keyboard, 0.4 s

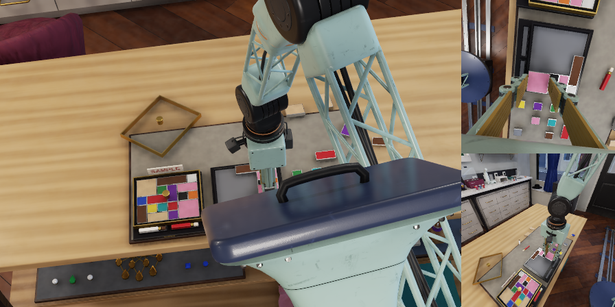R -27 1433 946, 0 100 0, -9 0 100, 51. Base. Camera 2301, -7 80 59, 100 8 0

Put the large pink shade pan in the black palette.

> f4 s1 x4
